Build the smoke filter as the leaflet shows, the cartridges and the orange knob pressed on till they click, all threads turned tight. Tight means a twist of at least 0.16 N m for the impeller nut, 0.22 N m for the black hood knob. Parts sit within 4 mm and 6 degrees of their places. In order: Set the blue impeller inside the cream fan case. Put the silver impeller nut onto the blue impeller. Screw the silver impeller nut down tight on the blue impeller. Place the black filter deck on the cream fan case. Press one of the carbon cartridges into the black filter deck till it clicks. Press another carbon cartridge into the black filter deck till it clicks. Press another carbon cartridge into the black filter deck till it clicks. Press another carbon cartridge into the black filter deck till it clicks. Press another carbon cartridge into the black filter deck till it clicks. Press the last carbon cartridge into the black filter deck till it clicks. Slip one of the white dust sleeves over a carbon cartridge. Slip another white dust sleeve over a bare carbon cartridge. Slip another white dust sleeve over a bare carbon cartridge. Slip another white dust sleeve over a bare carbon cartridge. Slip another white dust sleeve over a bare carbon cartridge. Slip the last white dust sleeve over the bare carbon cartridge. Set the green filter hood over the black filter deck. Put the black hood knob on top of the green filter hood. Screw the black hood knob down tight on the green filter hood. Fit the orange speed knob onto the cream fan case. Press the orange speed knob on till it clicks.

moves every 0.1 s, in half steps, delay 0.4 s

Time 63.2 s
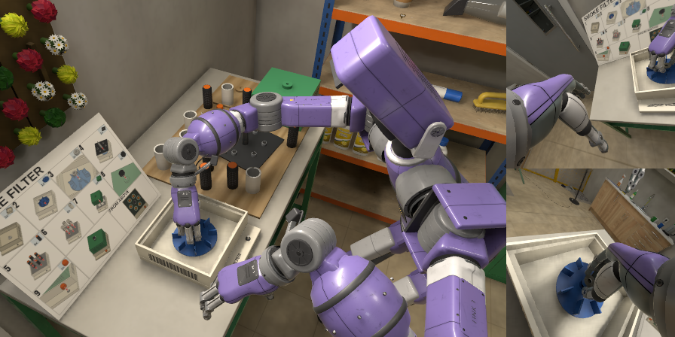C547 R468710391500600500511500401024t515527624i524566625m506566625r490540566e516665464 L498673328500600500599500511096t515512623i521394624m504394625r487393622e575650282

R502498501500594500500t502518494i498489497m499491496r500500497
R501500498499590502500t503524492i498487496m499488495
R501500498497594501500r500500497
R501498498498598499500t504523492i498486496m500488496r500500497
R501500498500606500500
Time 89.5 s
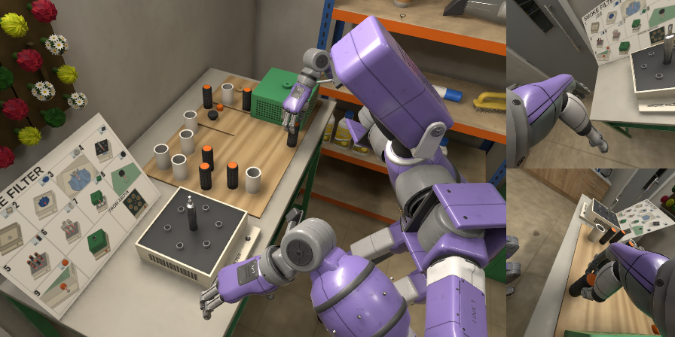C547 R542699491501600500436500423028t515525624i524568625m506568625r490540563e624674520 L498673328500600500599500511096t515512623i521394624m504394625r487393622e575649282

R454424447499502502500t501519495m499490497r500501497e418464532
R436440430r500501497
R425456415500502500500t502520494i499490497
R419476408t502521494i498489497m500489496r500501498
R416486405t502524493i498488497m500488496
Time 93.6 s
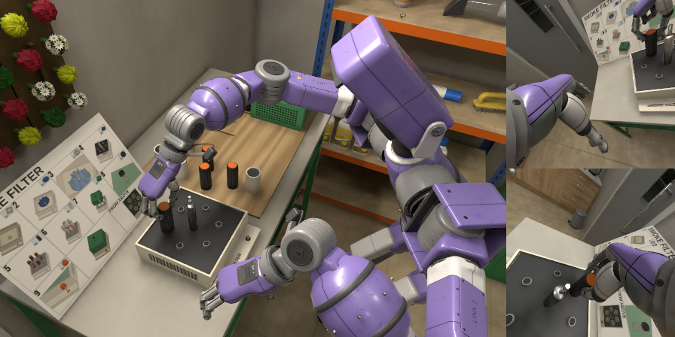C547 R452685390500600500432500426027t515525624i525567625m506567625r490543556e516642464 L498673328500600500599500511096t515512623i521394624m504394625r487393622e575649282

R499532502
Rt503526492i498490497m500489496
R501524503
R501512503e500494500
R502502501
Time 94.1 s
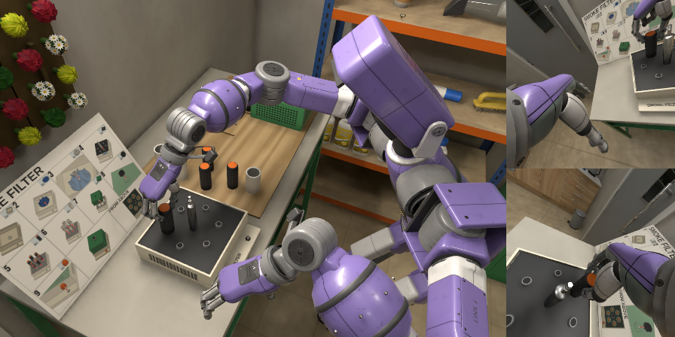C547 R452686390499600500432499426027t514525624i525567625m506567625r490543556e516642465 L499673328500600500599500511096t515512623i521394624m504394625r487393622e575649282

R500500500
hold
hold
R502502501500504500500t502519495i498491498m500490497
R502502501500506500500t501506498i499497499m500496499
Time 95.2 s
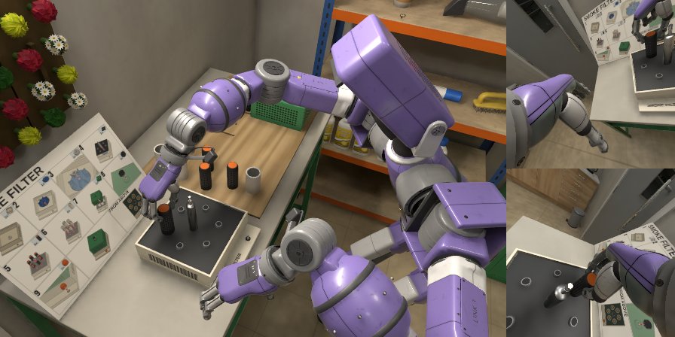C547 R452686390500600500430500429029t514525624i524569625m506569625r490543556e516641465 L498673328500600500599500511096t515512623i521394624m504394625r487393622e575649282

R519462571500504500500t500489500m500510500r500499505
R526482593500506500500i499507500r500499505e530490586
R529502607500508500500t501497500i500501500r500499505e537498595
R532516614501508498500r500499504e548508601
R532524614501506498500r500499503e551514593
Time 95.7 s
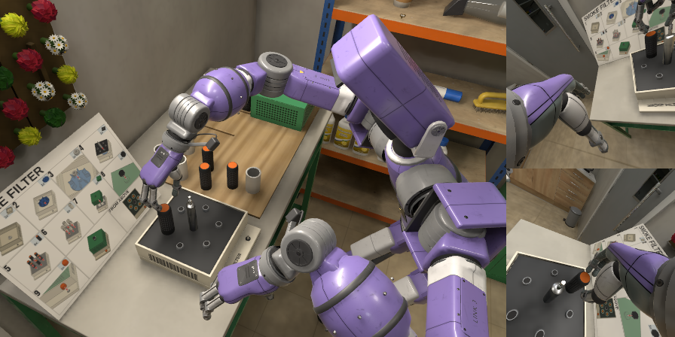C547 R453677395500600500428500430042t514519624i524576625m506576625r490543558e518637469 L498673328500600500599500511096t515512623i521394624m504394625r487393622e575649282

R532528616500508500500r500499502
R532528614500508500500
R531530612501508498500
R530530605501506498500
R527530593501504498500
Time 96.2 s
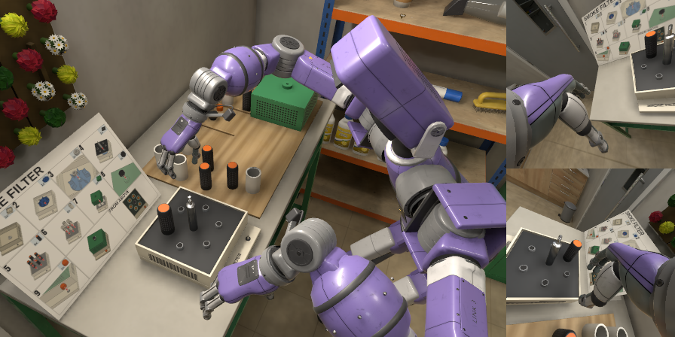C547 R462679426499600500424500436056t515511624i524582625m506582625r490541565e532639499 L498673328500600500599500511096t515512623i521394624m504394625r487393622e575649282

R521528576
R516526559501502498500
R511524540
R507520522
R503512510500500500500
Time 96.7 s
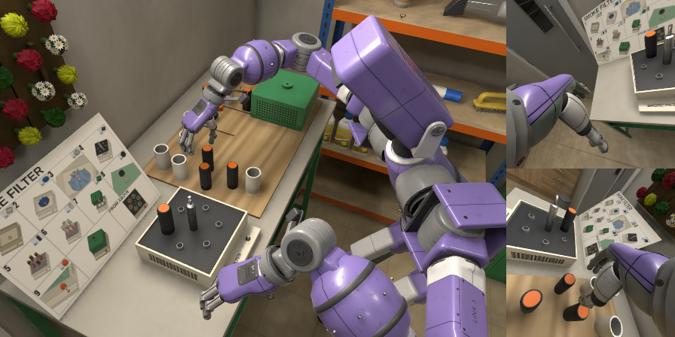C547 R469685451499600500420499440056t515511624i524582625m506582625r490540566e545645513 L498673328500600500599500511096t515512623i521394624m504394625r487393622e575649282

hold
hold
hold
R497514501t500505500i500495500m500495500e501496498
R495528502
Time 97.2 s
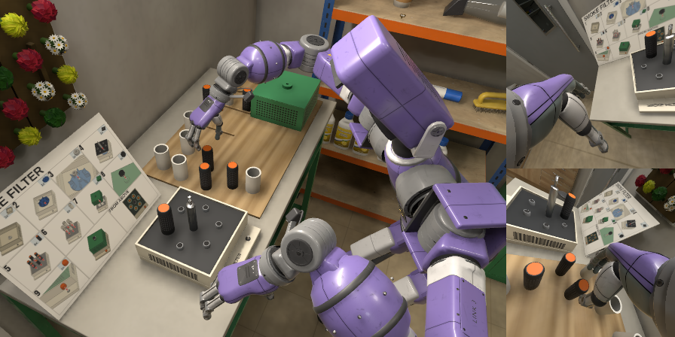C547 R472691460500600500420500441056t515511624i524582625m506582625r490540566e552648518 L498673328500600500599500511096t515512623i521394624m504394625r487393622e575649282

R495536502t500505500i500495500m500495500
R499536502t500504500i500495500m500495500
R500528500t500504500i500495500m500495500
R500520500i500495500m500495500
R500512500t500503500i500495500m500495500
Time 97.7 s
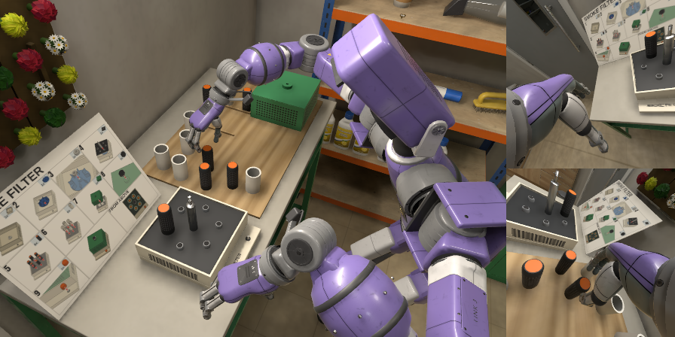C547 R471695460500600500420500441048t515515624i524578625m506578625r490540566e552648517 L498673328500600500599500511096t515512623i521394624m504394625r487393622e575649282

R500506500t500503500i500495500m500495500
Rt500503500i500495500m500495500
Rt500504500i500495500m500495500
Ri500499500m500495500
Rt500499500m500495500
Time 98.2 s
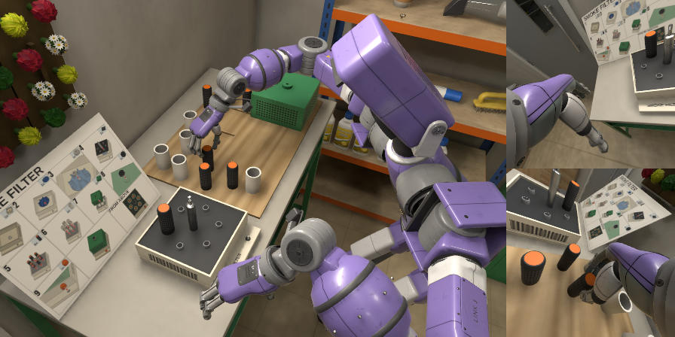C547 R471700461500600500420500441035t515520624i524570625m506570625r490540566e551650518 L498673328500600500599500511096t515512623i521394624m504394625r487393622e575649282

Rt500504499i499497499m500498499
R500498500t501514497i499492498m500495497r500500498
R500484500t501517496i499492498r500500497
R499466497t501518496i499491498m499493497
R496446492t501518496r500500497
R491428484i499490497m499492497r500500497
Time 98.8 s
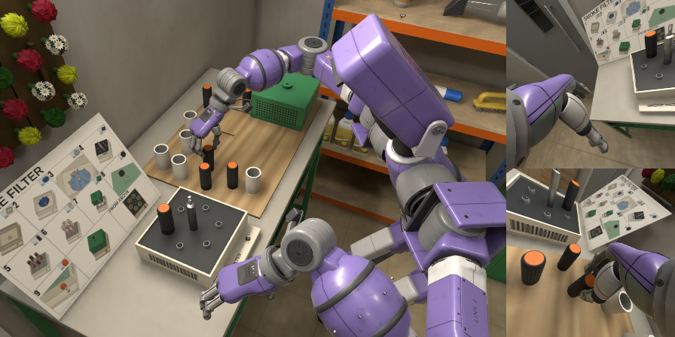C547 R471700460500600500420500441030t515521624i524567625m506565625r490540566e551650518 L498673328500600500599500511096t515512623i521394624m504394625r487393622e575649282

R480414467t502518496e469464474
R470410448i498489497m500491497r500501497
R459420427t502519495r500501497
R450432409t502520495
R447448395500502500500i499489497r500501497
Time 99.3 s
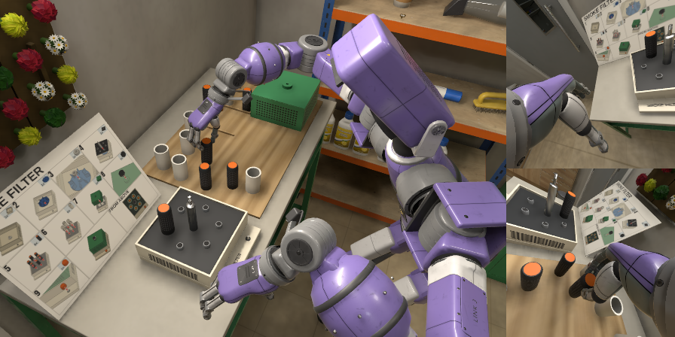C547 R471690459500600500420500441028t515524624i524567625m506565625r490540562e550648516 L498673328500600500599500511096t515512623i521394624m504394625r487393622e575649282

R449460390t502521495e437462411
R459464385t502523493i498487496m500490496r500501498e445466407
R473464383t503525493i498486496m500489496r500501499e454468406
R488464376e461472404
R501462377e474468409
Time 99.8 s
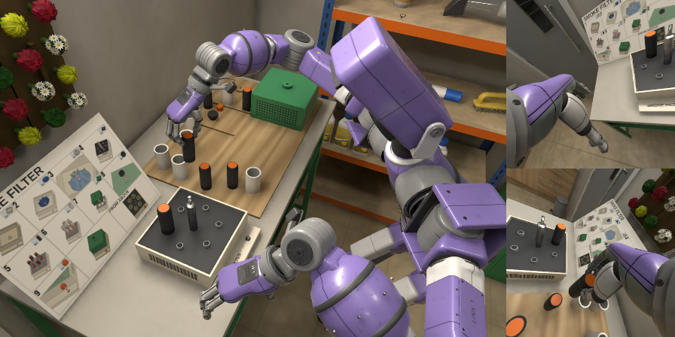C547 R458670436500600500419500441027t515523624i524567625m506565625r490542557e531635495 L498673328500600500599500511096t515512623i521394624m504394625r487393622e575650282

R515466380499502502500e482468415
R525474386e487472419
R528492395e491484431
R526514407e492496442
R518546428e490510458
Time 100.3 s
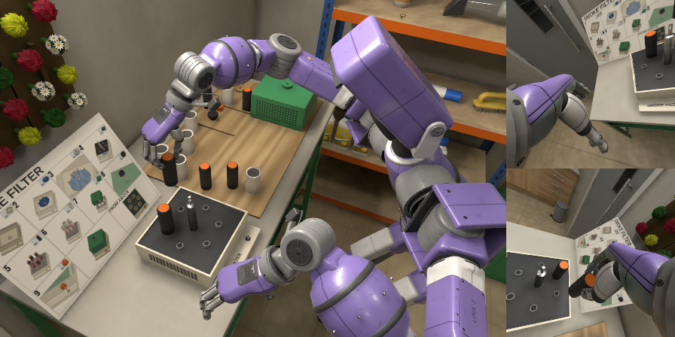C547 R454660404500600500419500441027t515524624i524566625m506565625r490543556e521627471 L498673328500600500599500511096t515512623i521394624m504394625r487393622e575649282

R514568445
R509574469
R506568483
R502550494
R501536498
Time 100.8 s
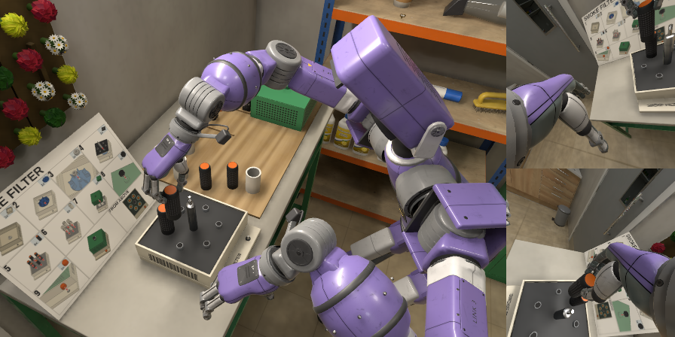C547 R459662381500600500419500442027t515524624i524566625m506565625r490543556e519625458 L498673328500600500599500511096t515512623i521394624m504394625r487393622e575649282

R500516500
hold
R500500500
hold
R500502500
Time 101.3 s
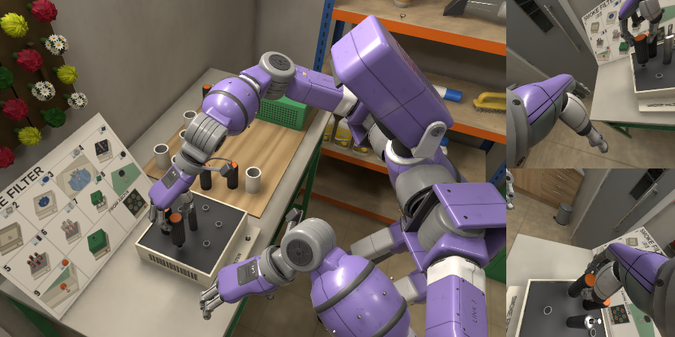C547 R461677377500600500419500442027t515524624i524566625m506565625r490543556e517632457 L498673328500600500599500511096t515512623i521394624m504394625r487393622e575649282

R500512500500500496500
R499520502
R499522502501500496500
R499520502e500504500
R500518500e500502500
R500516500e500500500
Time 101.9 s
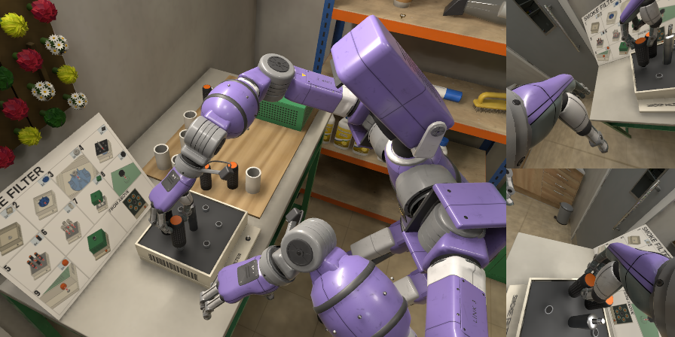C547 R461680377502600500419501442027t515524624i524566625m506565625r490543556e517633457 L498673328500600500599500511096t515512623i521394624m504394625r487393622e575649282

R500516500e499504502
R502518501
R502522501
R502526501
R499530502501500498500
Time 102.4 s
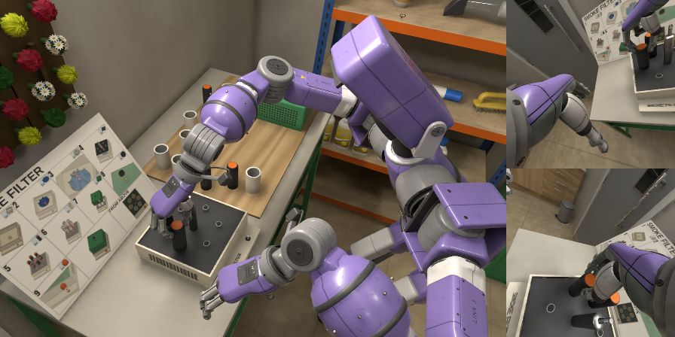C547 R461684377502600500419502442027t515524624i524566625m506565625r490543556e516634457 L498673328500600500599500511096t515512623i521394624m504394625r487393622e575649282

R499532502
hold
R502524501
R502514501
R502502501
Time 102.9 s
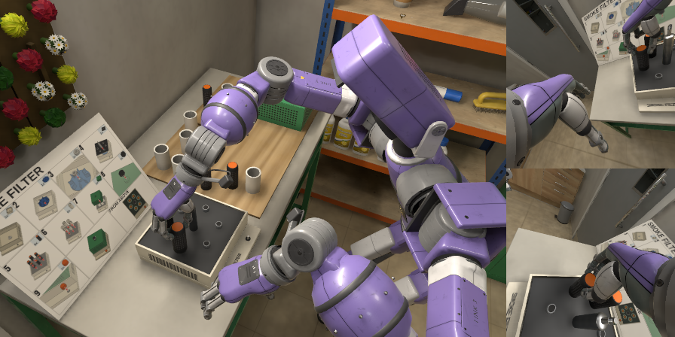C547 R461686377501600499419501442027t515524624i524566625m506565625r490543556e516635457 L498673328500600500599500511096t515512623i521394624m504394625r487393622e575649282

R502500501
hold
hold
R503502499500504500500t501513497i499493498m500494498
R502502501500506500500t500499500i500499500m500499500
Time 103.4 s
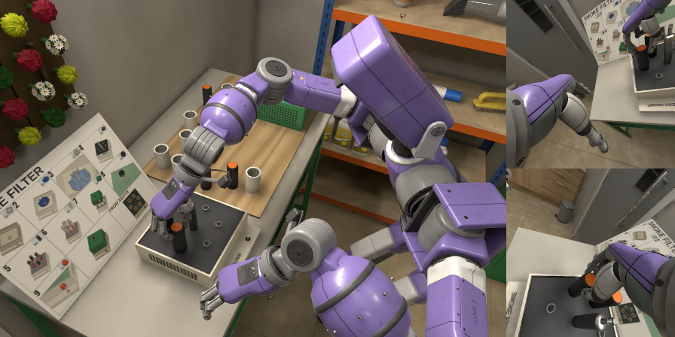C547 R460686377502600500419502442027t515524624i524566625m506565625r490543556e516636457 L498673328500600500599500511096t515512623i521394624m504394625r487393622e575649282

R502502501500506500500i500501500m500501500
R502500501500506500500t501498500i500501500m500501500
R502482501t501498500i500502500m500502500
R501460503t501497500i500502500m500502500
R501434509500502500500t500493500i499509499m500510499r500499504
R501420520t500489500i499513499m500515499r500499505e514460509
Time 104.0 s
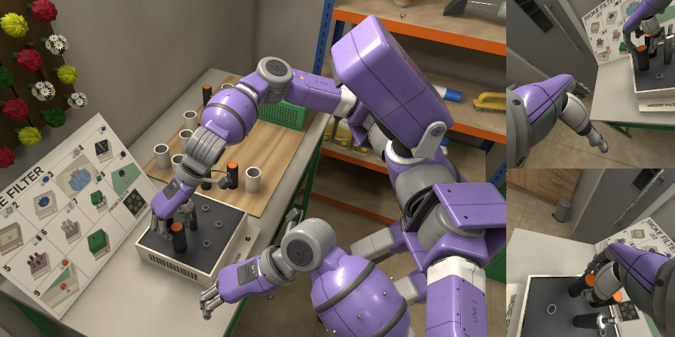C547 R461686377502600500416502445030t514522624i525568626m506567626r490543556e516635457 L498673328500600500599500511096t515512623i521394624m504394625r487393622e575649282

R500416540500502500500t500492500i499511500m500512500r500499505e516458525
R500424564500504500500r500499505e518466545
R501444594500506500500r500499505e520478572
R503474612501508498500r500499504e525492588
R503498625501512498500r500499503e530504598
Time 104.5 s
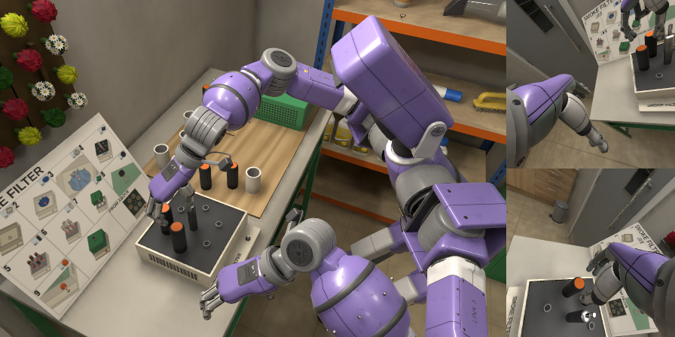C547 R461672380502600500415502447050t515514624i524579625m506579625r490542560e518630458 L498673328500600500599500511096t515512623i521394624m504394625r487393622e575649282

R502512629500512500500e533514600
R502522629502512501500e539522597
R503524629502512501500e543522591
R503524629501512498500
R503524629501512498500
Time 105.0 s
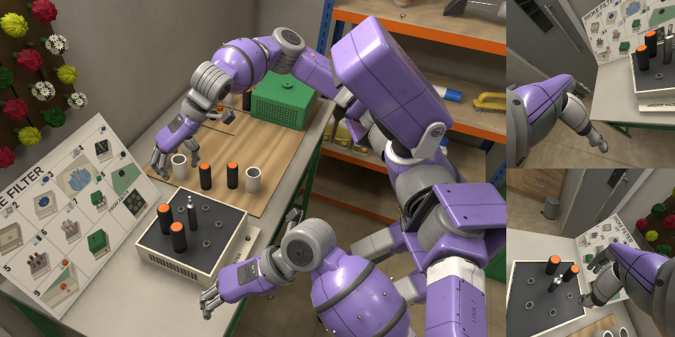C547 R462663410502600499411501454056t515511624i524582625m506582625r490540566e526626482 L498673328500600500599500511096t515512623i521394624m504394625r487393622e575649282

R503524631500512500500
R503524631502512501500e555528565
R502524633502514501500e556522557
R502522627500512500500
R502522627500512500500
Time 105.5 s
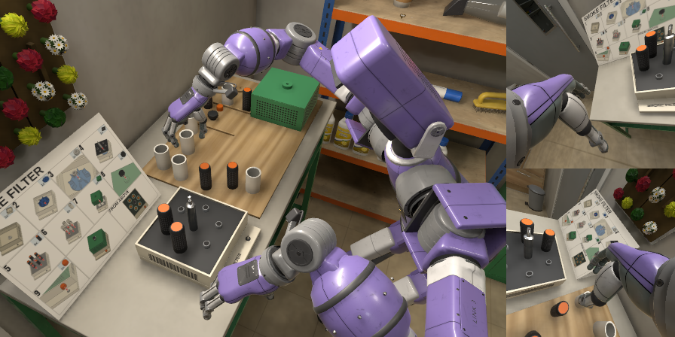C547 R463669444501600499407501464056t515511624i524582625m506582625r490540566e539634504 L498673328500600500599500511096t515512623i521394624m504394625r487393622e575649282

R503522629502512501500
R503524631502512501500
R502522629500512500500
R503524631500514500500
R503524631502514501500e527512514
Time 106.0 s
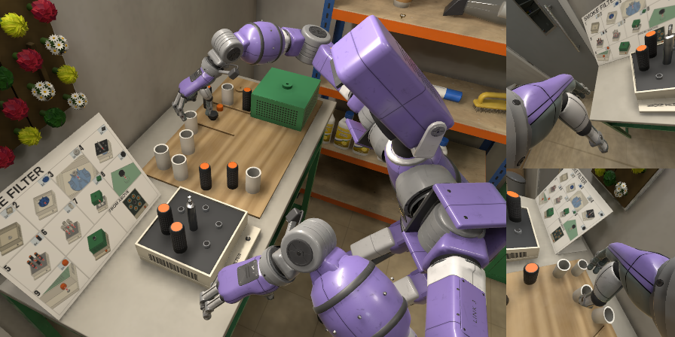C547 R464676479500600500403500475056t515511624i524582625m506582625r490540566e553642517 L498673328500600500599500511096t515512623i521394624m504394625r487393622e575649282

R503524631502512501500e522506510
R502522627500510500500
R503524625500510500500
R503526612502508501500
R501524590
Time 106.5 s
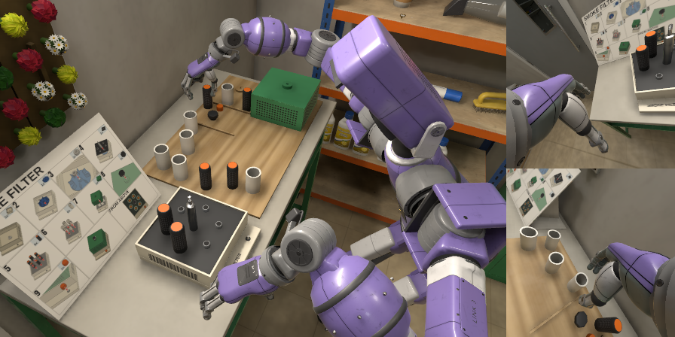C547 R464682513500600500401500486056t515511624i524582625m506582625r490540566e561646522 L498673328500600500599500511096t515512623i521394624m504394625r487393622e575649282

R502524571
R501522549
R500520530
R500512513
hold
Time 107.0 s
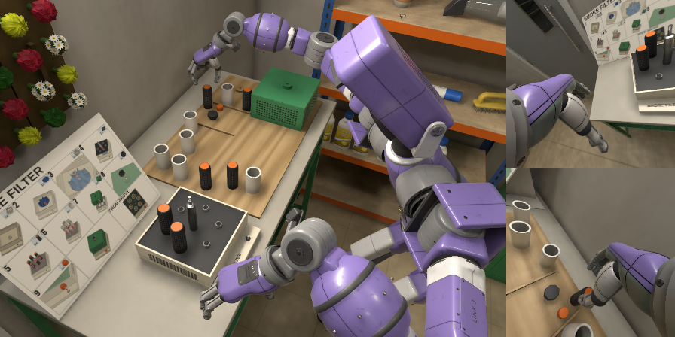C547 R465687538500600500400500491056t515511624i524582625m506582625r490540566e559648522 L498673328500600500599500511096t515512623i521394624m504394625r487393622e575649282

R500500500
hold
R500504500t500503500i500497500m500497500
R496514499500502500500t500505500i500495500m500495500
R494528500t500505500i500495500m500495500
R496534499t500505500i500495500m500495500
